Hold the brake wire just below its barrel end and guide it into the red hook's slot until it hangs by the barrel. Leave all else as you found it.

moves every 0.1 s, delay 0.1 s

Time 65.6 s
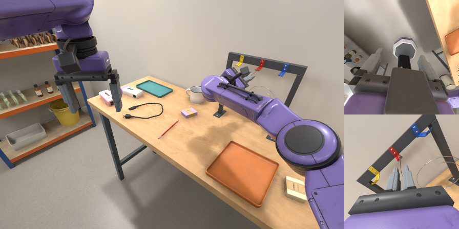C535 R578566414582500557550550429025e564557305 L453556336500600500600500506094e438510254

R471499479500500500540
R469500478500500500530
R470500479500500500529
R475500483
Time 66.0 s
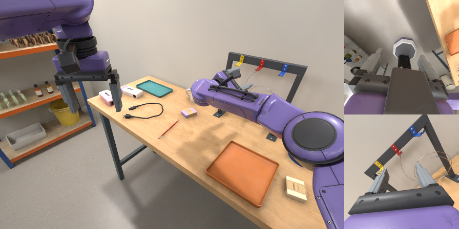C535 R568566407582500558550550429094e563551303 L453556336500600500600500506094e438510254

R481500487
R489500492
hold
hold
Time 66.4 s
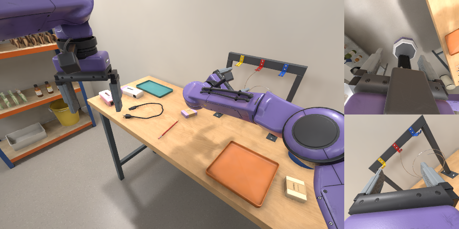C535 R563566404582500558550550429094e561549302 L453556336500600500600500506094e438510254

hold
hold
hold
hold
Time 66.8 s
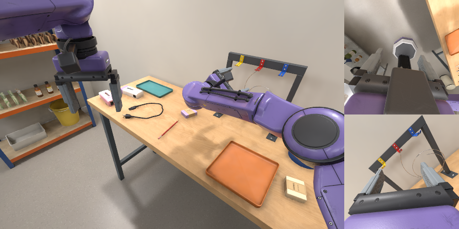C535 R563566404582500558550550429094e561549302 L453556336500600500600500506094e438510254

hold
hold
hold
